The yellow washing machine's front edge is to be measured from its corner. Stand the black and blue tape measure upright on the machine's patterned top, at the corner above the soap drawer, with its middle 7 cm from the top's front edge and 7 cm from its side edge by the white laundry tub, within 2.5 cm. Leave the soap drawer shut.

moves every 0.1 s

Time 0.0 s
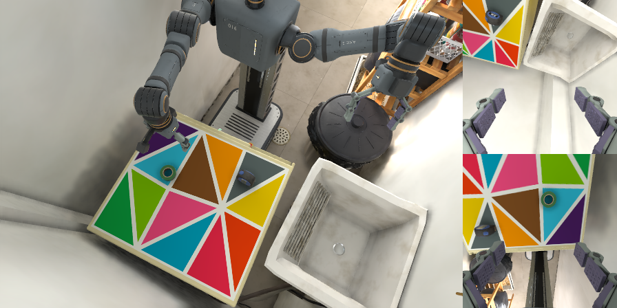C570 R454703335500600500413500550106e465669413 L588663331482583446598512486106e632672412

R502501504 L502501501
R502499504e497504498 L502499501
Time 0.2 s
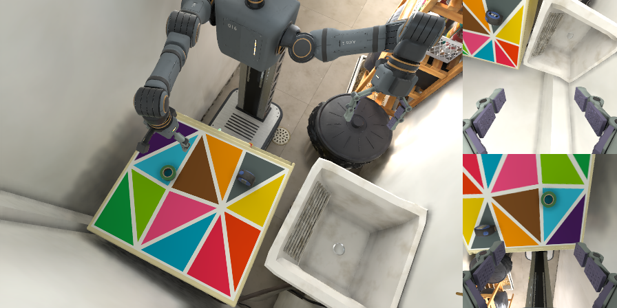C570 R454703335500600500413500550106e465669413 L588663331483583446598512486106e632672412

R502495504e497500498 L502495501e498490500
R502489503e497494497 L503489500e498484500
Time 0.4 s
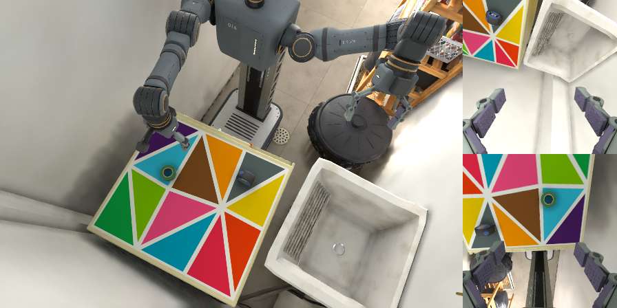C570 R454702335500600500413500550106e465669413 L588662331483583446598512486106e632671412

R502482504e497487497 L503483500e498478499
R502476504e497485496 L503476501e497470501
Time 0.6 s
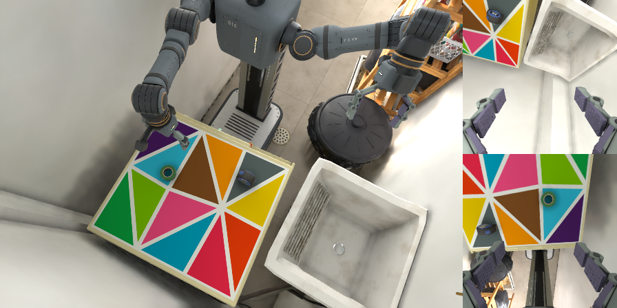C570 R454699335500600500413500550106e465666413 L588658331483583446598512486106e632668412

R502470504e495488494 L502470502e495463505
R502467504e495489493 L502466502e494458507
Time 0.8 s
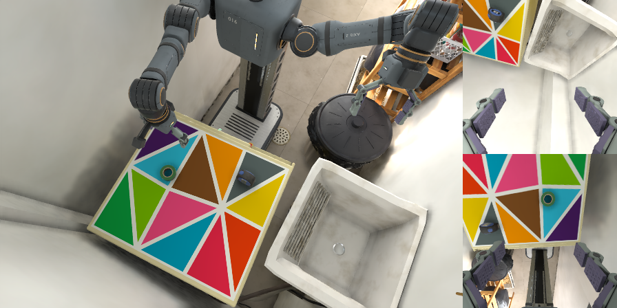C570 R454693334500600500413500550106e464663412 L588653331483583446598512487106e632663412

R502469504e496484495 L501469501e496461503
R502471504e497478497 L502470501e496464501
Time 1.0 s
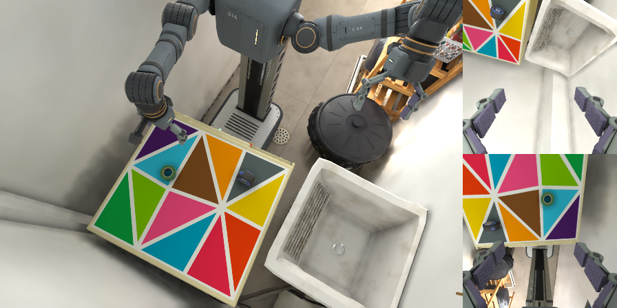C570 R453688335500600500413500550106e464660411 L588647331483583446598512487106e631656413

R503473504e498474499 L503472500e498468499
R503471504e498474499 L503471500e497466501
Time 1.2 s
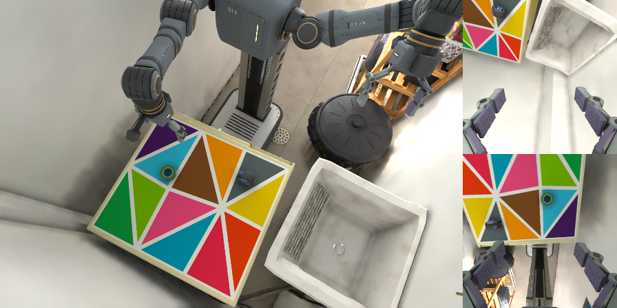C570 R453683334500600500413500550106e464656411 L588642331483583446598512486106e631652413

R503471504e498474499 L503472501e497466500
R502472505e498473500 L502472501e498467500
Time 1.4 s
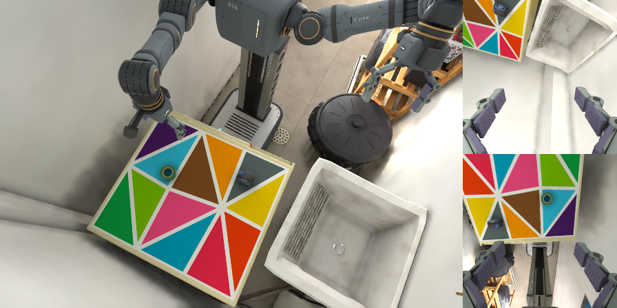C570 R454678334500600500413500550106e464651411 L588637331483583446598512487106e631646413

R502472505e498474499 L502472502e497466500
R502473505e498473500 L502472501e498467499
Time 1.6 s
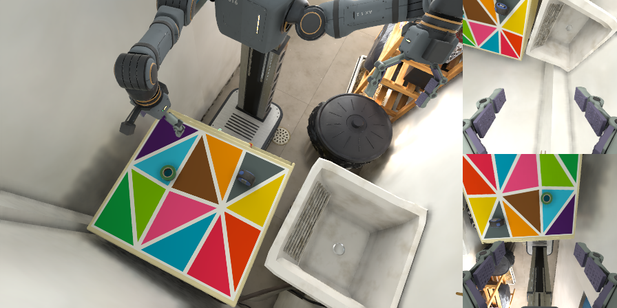C570 R454673335500600500413500550106e464646411 L588632331483583446598512486106e631642413

R502472504e498473500 L502472501e498467500
R502472504e498474499 L503472501e497466500
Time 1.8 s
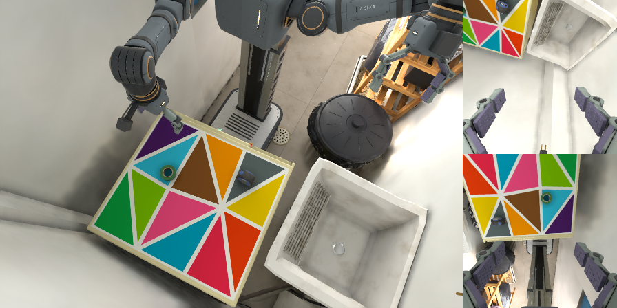C570 R453668334500600500413500550106e464641411 L588627331483583446598512486106e631637413

R503472504e498473499 L503472501e497466500
R503471505e498474499 L503471501e497465500
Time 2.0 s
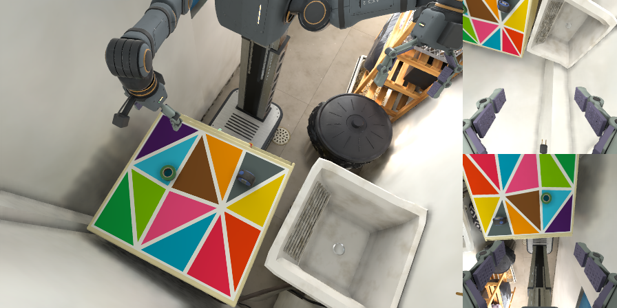C570 R453663334500600500413500550106e464636411 L588622331483583446598512486106e631632413

R503473505e499471500 L502473501e498468499
R502477505e500464503 L502477501e500474495
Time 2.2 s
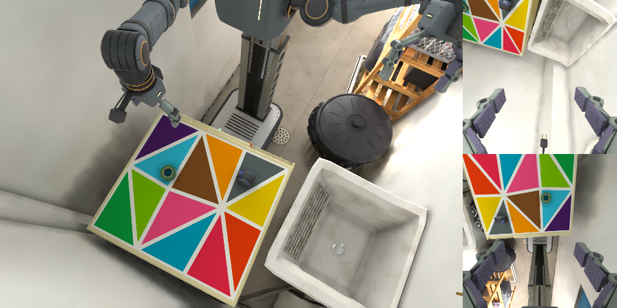C570 R454658334500600500413500550106e464631411 L588618331483583446598512486106e631627413

R502483505e501467504 L502483501e501481493
Re500479503
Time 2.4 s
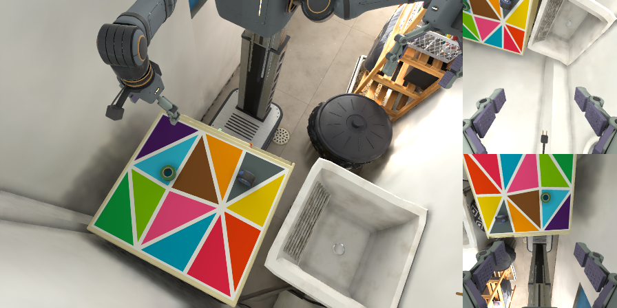C570 R453655335500600500413500550106e465623412 L588614331482582446598512486106e632624412

R503496504 L503497501
hold
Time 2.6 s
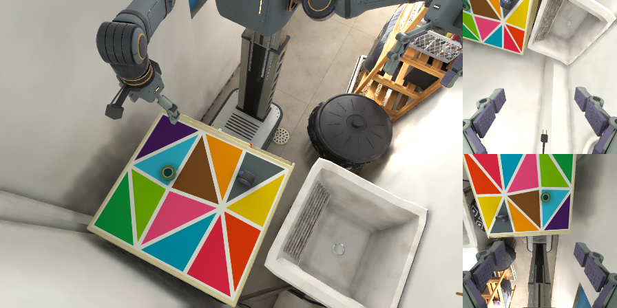C570 R454655334500600500413500550106e465621413 L588614331483583446598512486106e632624411

hold
hold
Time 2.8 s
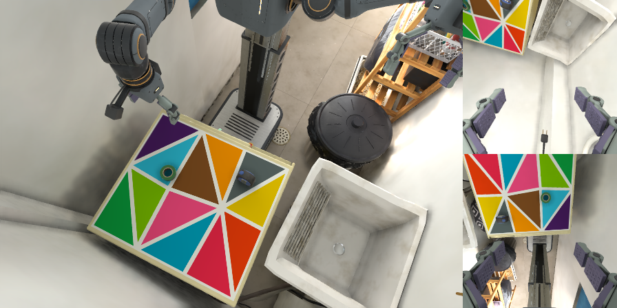C570 R453655334500600500413500550106e465621412 L588614331483583446598512486106e632623411

hold
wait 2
L502502500500499501500
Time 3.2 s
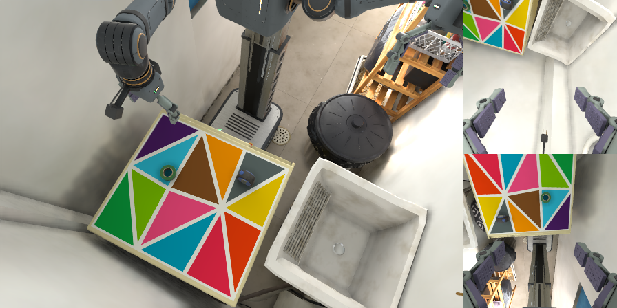C570 R454655334500600500413500550106e465621412 L588614331483583446598512486106e632623412

L502503498500497503500
L501506496500494504500
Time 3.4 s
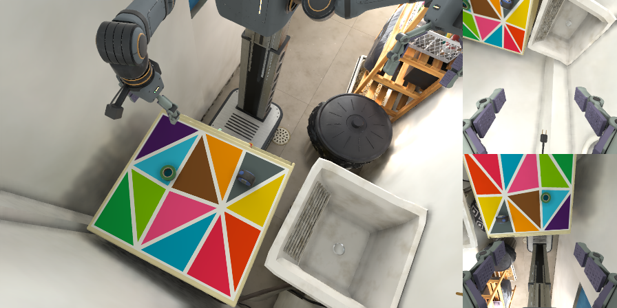C570 R454655334500600500413500550106e465621412 L588614331482582446598513488106e632624411

L500508494501492506500
L498510493501490508500
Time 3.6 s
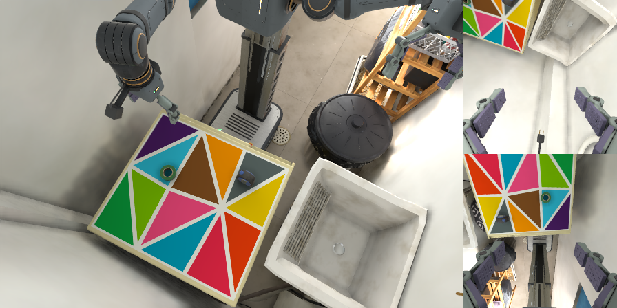C570 R454655334500600500413500550106e465621412 L588615330482582446598516492106e633625410

L496511491501487510500
L494512490501485512500
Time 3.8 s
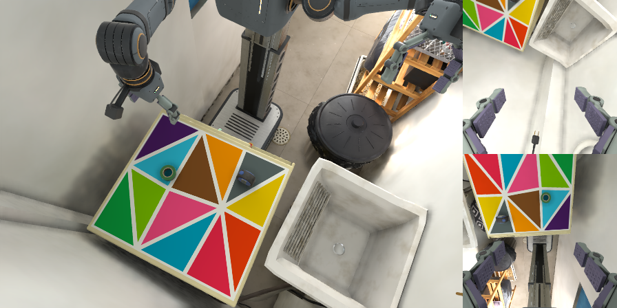C570 R454655334500600500413500550106e465621412 L587617328482581445598521499106e633628407

L492513488501483515500
L490514487501481517500
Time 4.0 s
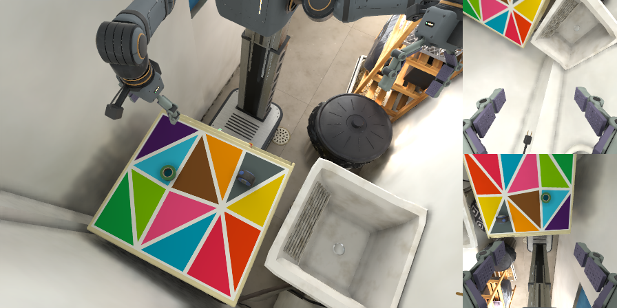C570 R454655334500600500413500550106e465621412 L585619326480580444595529508106e633631404

L486514486500479519500
L483513485500477521500
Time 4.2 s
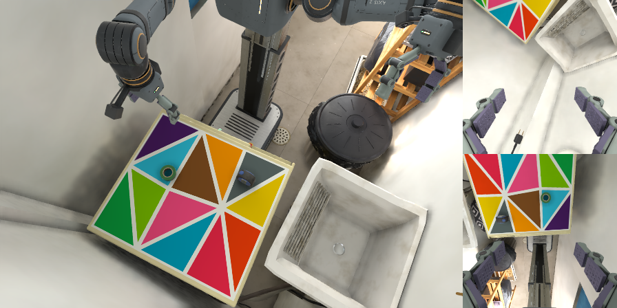C570 R454655334500600500413500550106e465621412 L583621323479578441590539520106e633636399

L478511485500476523500
L475509486500475526500e489525469
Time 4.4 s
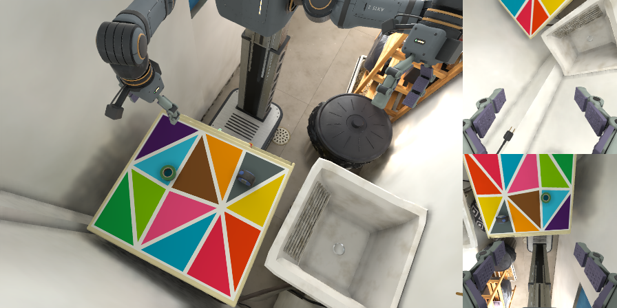C570 R454655334500600500413500550106e465621412 L579623320477575438580550532106e632640394

L471506487500475529500e485529465
L467503488500475533500e480533461
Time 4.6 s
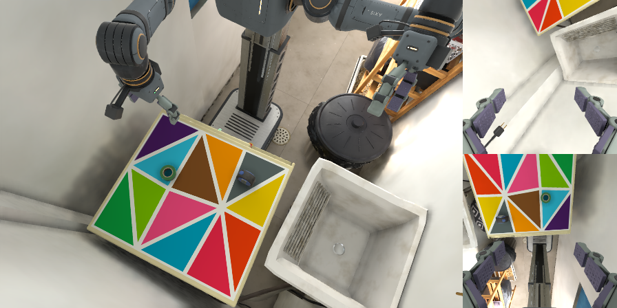C570 R454655334500600500413500550106e465621413 L573623317475571435566562543106e630645388

L464499490500475536500e476532461
L460495492500475539500e470533459
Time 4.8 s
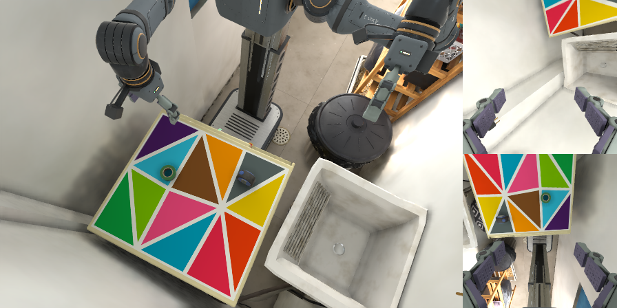C570 R454654334500600500413500550106e465621412 L567623315471566431545573551106e627650383

L455494493501476541500e463535457
L445506490502479540500e454541455
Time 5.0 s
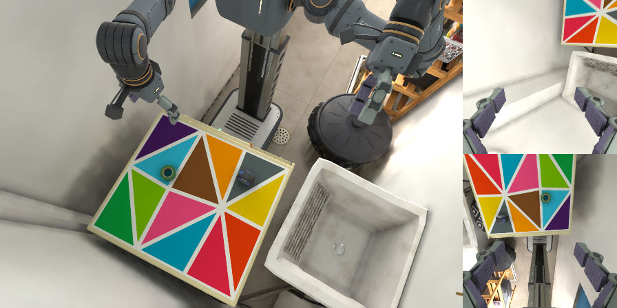C570 R454655334500600500413500550106e465621412 L559622314467559426519581556106e622655376

L436537482504486530500
L436570476505494515500
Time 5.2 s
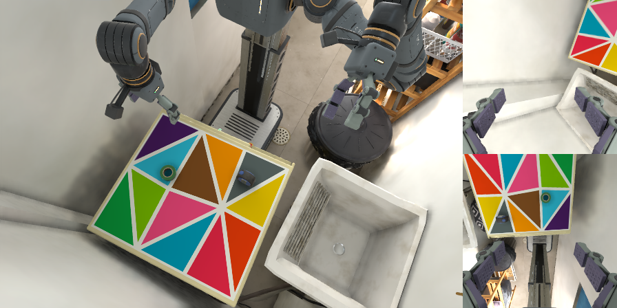C570 R454654334500600500413500550106e465621413 L548625311463553423496581558106e615662370

L443594477505500504500
L453605485506502500500
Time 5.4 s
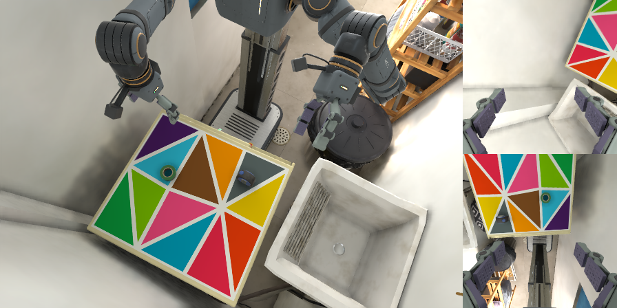C570 R453655334500600500413500550106e465621413 L537639306462553425492579560106e608672367

L462608495509499503500
L469608504513495509500
